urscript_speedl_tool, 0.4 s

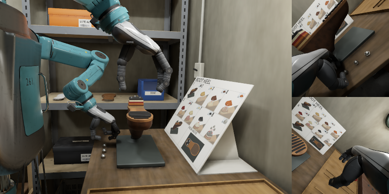R -8 47 484, 0 100 0, 99 0 14, 69, tips 15 5 124, 21 89 126, 4 89 125. L -149 289 775, 0 100 0, -99 0 -14, 13, tips 18 -27 106, 18 -67 107, 6 -43 74. Base. Camera 314, 0 15 99, 100 -2 0

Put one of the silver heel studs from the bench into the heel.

speedl(in_tool([0.000, 0.000, 0.000, 0.00, 0.00, 0.00]), a=5) # right
rq_move(71) # right
set_thumb([0.000, 0.000, 0.000]) # right
set_index([0.000, 0.000, 0.000]) # right
set_middle([0.000, 0.000, 0.000]) # right
speedl(in_tool([-0.001, 0.000, 0.050, 0.00, 0.00, 0.02]), a=5) # left
rq_move(218) # left
set_thumb([0.000, 0.000, 0.000]) # left
set_index([0.000, 0.000, 0.000]) # left
set_middle([0.000, 0.000, 0.000]) # left
set_base([0.000, 0.000, 0.000])
